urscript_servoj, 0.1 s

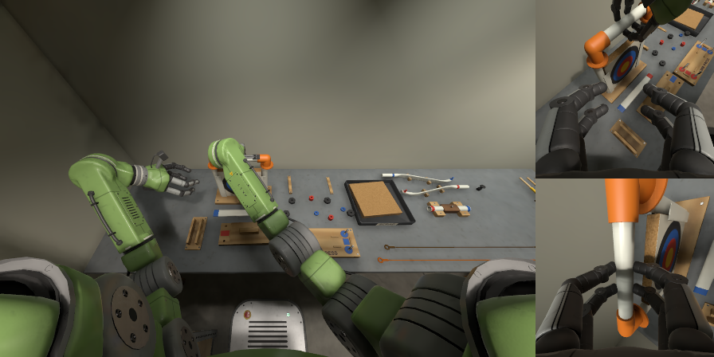R joints -39 16 50 48 126 97 5, 646 120 300, 67 0 -74, -74 -1 -67, 18, tips 18 -17 146, 18 17 145, -18 17 145, -18 -17 146. L joints 35 -14 69 71 106 -144 86, 511 287 325, 46 -54 -71, -77 -64 0, 50, tips 18 33 146, 18 -33 147, -18 -33 147, -18 33 146. Torso joints 823. Base. Head 0 52. Camera 109 3 843, 62 0 -78, 0 -100 0
servoj([-0.6729, 0.2799, 0.8807, 0.8418, 2.1922, 1.6868, 0.0948]) # right
rq_move(219) # right
set_thumb([0.018, -0.017, 0.146]) # right
set_index([0.018, 0.017, 0.145]) # right
set_middle([-0.018, 0.017, 0.145]) # right
set_ring([-0.018, -0.017, 0.146]) # right
servoj([0.6156, -0.2517, 1.1994, 1.2414, 1.8567, -2.5212, 1.5065]) # left
rq_move(155) # left
set_thumb([0.018, 0.033, 0.146]) # left
set_index([0.018, -0.033, 0.147]) # left
set_middle([-0.018, -0.033, 0.147]) # left
set_ring([-0.018, 0.033, 0.146]) # left
set_torso([0.823])
set_base([0.000, 0.000, 0.0000])
set_head([0.0005, 0.8995])

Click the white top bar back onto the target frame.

servoj([-0.6870, 0.3052, 0.8835, 0.7832, 2.1938, 1.6585, 0.1313]) # right
rq_move(249) # right
set_thumb([0.018, 0.020, 0.123]) # right
set_index([0.018, -0.032, 0.107]) # right
set_middle([-0.018, -0.032, 0.107]) # right
set_ring([-0.018, 0.034, 0.105]) # right
servoj([0.6143, -0.2461, 1.1784, 1.2599, 1.8608, -2.5266, 1.5134]) # left
rq_move(154) # left
set_thumb([0.018, 0.032, 0.146]) # left
set_middle([-0.018, -0.034, 0.147]) # left
set_torso([0.824])
set_base([0.000, 0.000, 0.0003])
